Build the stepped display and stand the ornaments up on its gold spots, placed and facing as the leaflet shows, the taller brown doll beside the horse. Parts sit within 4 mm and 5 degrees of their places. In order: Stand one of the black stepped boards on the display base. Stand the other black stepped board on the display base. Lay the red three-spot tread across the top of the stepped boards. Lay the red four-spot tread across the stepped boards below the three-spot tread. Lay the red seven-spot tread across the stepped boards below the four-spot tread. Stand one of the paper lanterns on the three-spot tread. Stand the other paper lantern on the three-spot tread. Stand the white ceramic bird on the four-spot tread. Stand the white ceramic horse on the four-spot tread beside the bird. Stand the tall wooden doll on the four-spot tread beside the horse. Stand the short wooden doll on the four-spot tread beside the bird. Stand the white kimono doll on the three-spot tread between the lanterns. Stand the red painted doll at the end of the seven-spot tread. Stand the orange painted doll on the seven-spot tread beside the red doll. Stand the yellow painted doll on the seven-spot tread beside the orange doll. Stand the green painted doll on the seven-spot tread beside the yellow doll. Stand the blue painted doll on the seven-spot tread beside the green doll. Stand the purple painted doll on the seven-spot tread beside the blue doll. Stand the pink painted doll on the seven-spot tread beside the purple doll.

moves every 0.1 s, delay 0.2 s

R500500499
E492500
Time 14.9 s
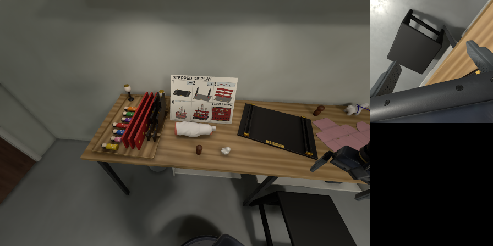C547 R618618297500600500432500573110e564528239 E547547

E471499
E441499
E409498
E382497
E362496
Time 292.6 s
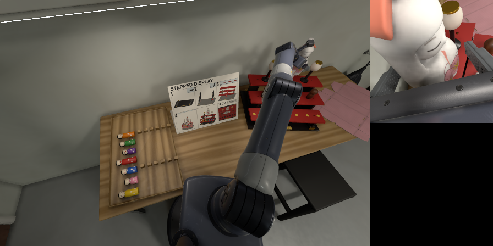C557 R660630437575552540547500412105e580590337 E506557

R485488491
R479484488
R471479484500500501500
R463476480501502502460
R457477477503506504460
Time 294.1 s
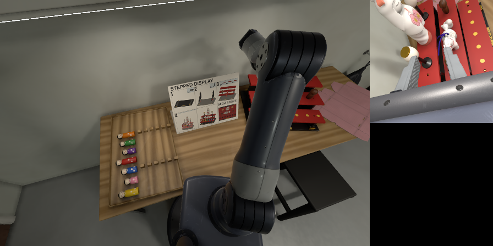C557 R606611407578558522506529405042e550543316 E506557

R451504476512515504500
R450506477512514504500
R450507478512514504500
R450507479512514504500
R450508479512514504500
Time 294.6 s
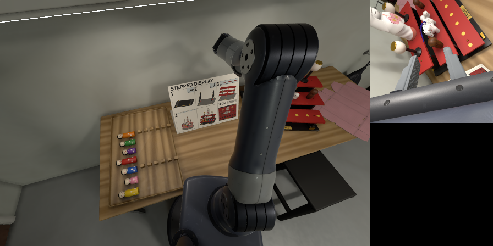C557 R577613392578561514476550417042e537537309 E506557

R451508479513513503500
R449509479513513503500
R449508479513513504500
R451508479512513505500
R451507479513513505500
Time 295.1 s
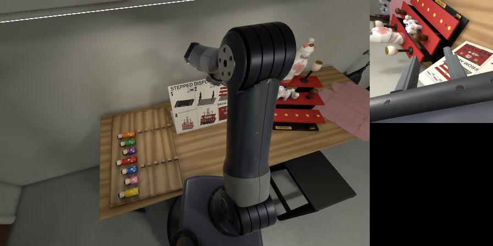C557 R550617380577563509454566440042e526537306 E506557

R450507478513513505500
R451506477512513505500
R452505477512513505500
R452505477512513506500
R451505476512513506500
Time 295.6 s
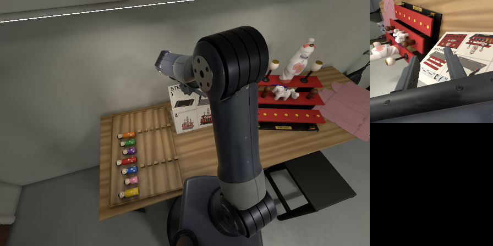C557 R525621370574567507438572467042e517537303 E506557

R451504476512514506500
R452504476512514506500
R452505476512514506500
R452506476511513506500
R451506477511514506500
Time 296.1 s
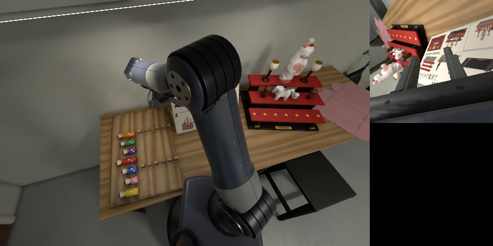C557 R498623357568573505427569501042e507539299 E506557

R452507478511514505500
R452509478511514505500
R451511478511514505500
R452512480511514505500
R453514481511514505500
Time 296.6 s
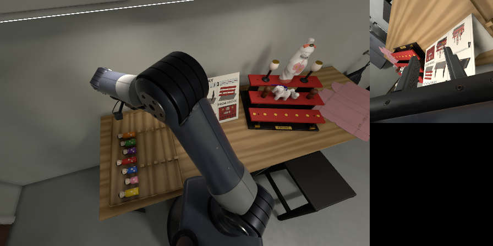C557 R471627344562578504426558534042e495544295 E506557

R453517481511514505500
R454519481511514505500
R456522481511515504500
R457524481511515504500
R459527481511514505500
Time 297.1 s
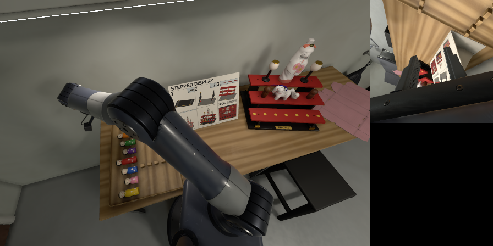C557 R442637332556583505436539566042e477559292 E506557

R462530481511514505500
R465533481511514504500
R467537481511514504500
R471540481511514504500
R476544482511514505500
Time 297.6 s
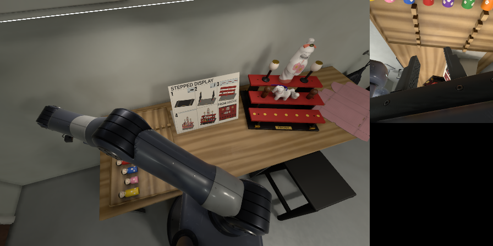C557 R422652322552585507454521586042e466574289 E506557

R485546486509512504500
R494547490507509504500
R504540496505505503500
R511532500502502501500
R512522502
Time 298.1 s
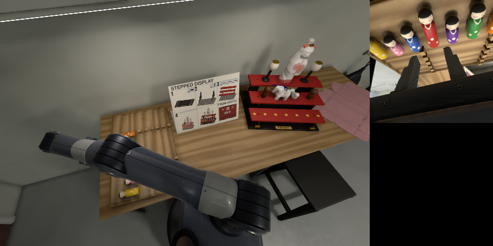C557 R411676314549587511474502597042e458593285 E506557

R509514502
R505506501
hold
hold
hold
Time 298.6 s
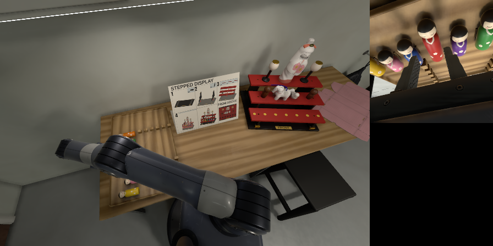C557 R415688314548587512476500597042e457595286 E506557

hold
R502500500
R503500501
hold
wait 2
R503505501
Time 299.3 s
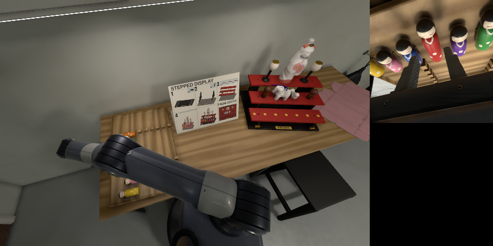C557 R415688315548587512476500597042e458595286 E506557

R506511502501501500500
R510516502
R511518502
R511517502
R509515502
R508512501
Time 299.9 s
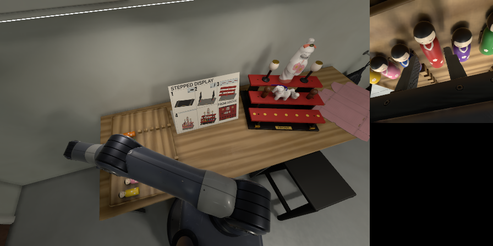C557 R419695316548587512477499597042e458597287 E506557

R506509501
hold
hold
R501499500500500501460
R501499500500500501460
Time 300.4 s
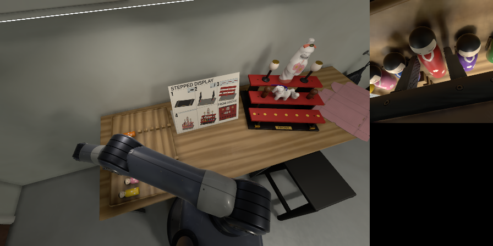C557 R422701317548587512477499597042e458598288 E506557

R501499500500500500460
hold
hold
hold
R501492499
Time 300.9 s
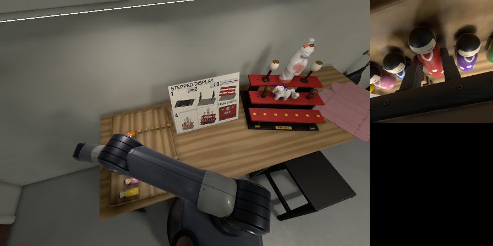C557 R422700317548587512477499597031e458598288 E506557

R501483500
R502475501500501501500
R505473502500502501500
R510468505500504502500
R517465509500506504500
R526463513501509506500
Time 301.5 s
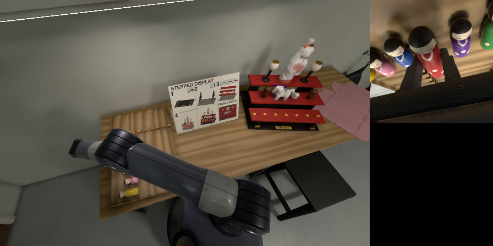C557 R423690317547588511479499598031e461586289 E506557

R533465515501511507500
R538469515500511508500
R541472514500512509500
R543475514501513509500
R545479514501513509500
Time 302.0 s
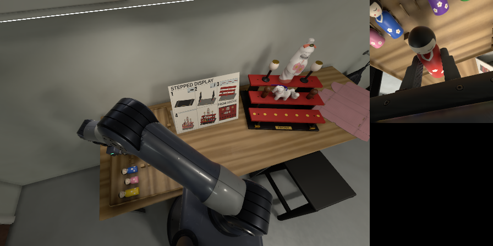C557 R437673324538592505495497600031e473564293 E506557

R546482513502513510500
R546484513502512510500
R546486515502512511500
R547487517503513512500
R547488517504513512500
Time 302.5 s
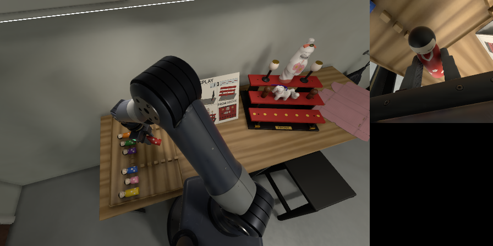C557 R461662332520598500520496598031e496544296 E506557

R547489518505512512500
R547490519506512512500
R547490520506512511500
R547490520507512511500
R547489520508512511500
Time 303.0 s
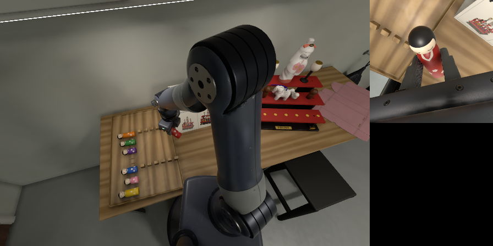C557 R486656342497600505544496590031e518533294 E506557

R547489520509512510500
R548489520509513509500
R548489520508513508500
R549489519509513507500
R550489519510513507500
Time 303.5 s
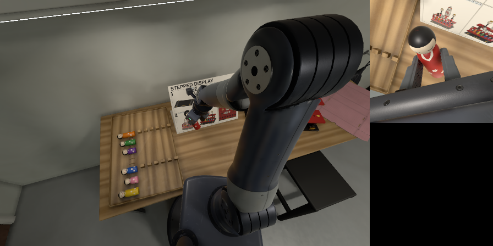C557 R514650355479595525567495574031e538527290 E506557

R549490519509514506500
R550492519509514506500
R550493519509514506500
R551494519510514506500
R550496520510514506500
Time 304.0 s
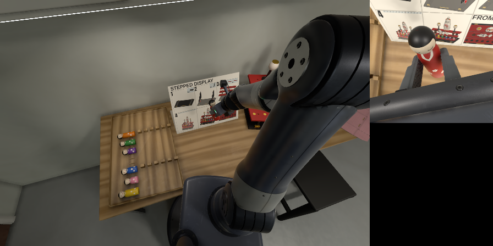C557 R542645366477586546584494554031e549527289 E506557

R550498521510514506500
R550499521510513506500
R550501520511513506500
R551504519511513505500
R551507518511513504500
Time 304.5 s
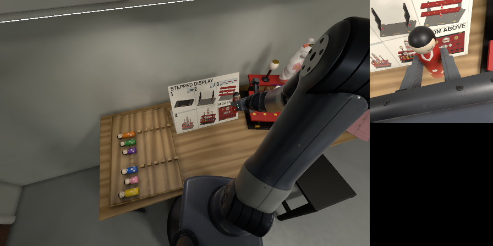C557 R567644376481574564595497532031e559531294 E506557

R550510516511513503500
R550515513511513502500
R548520511510512501500
R539527508508510500500
R529533505506508500500
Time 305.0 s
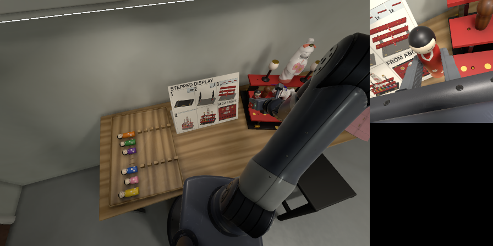C557 R597650386495557582600501505031e578544306 E506557

R517533502504505500500
R506530500
R501523499
R499515499
R499507499
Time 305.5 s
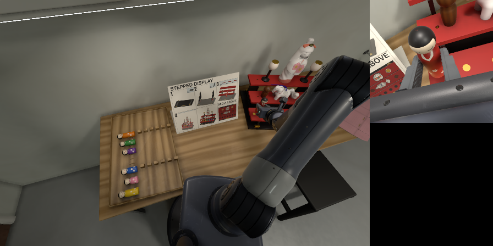C557 R608666388503550586600501496031e588558314 E506557

hold
R499499499
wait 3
R499499499
R498499499
hold
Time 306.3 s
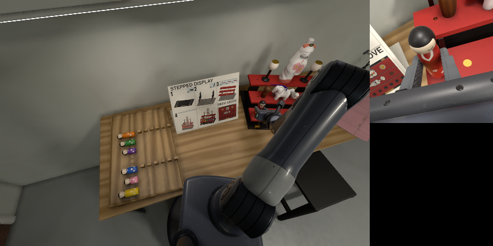C557 R608670388503550586600501496031e590561316 E506557

hold
hold
R500501502
R499502504500500499500
R499504503
R499505501
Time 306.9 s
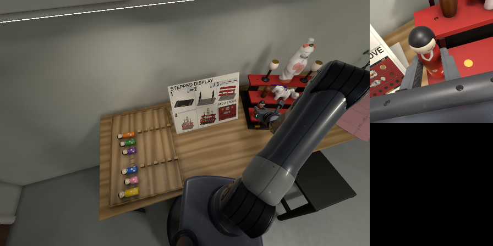C557 R608671389503550586600501496031e589561316 E506557

R499506500
R500505500
hold
R500501499
hold
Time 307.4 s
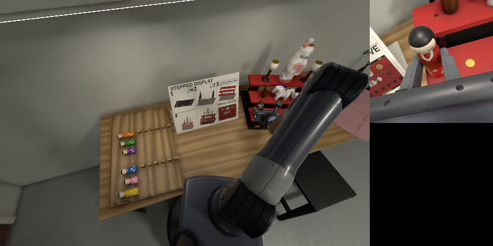C557 R608673390504550586600500496031e590564318 E506557

hold
R500500499500500500511
hold
hold
hold
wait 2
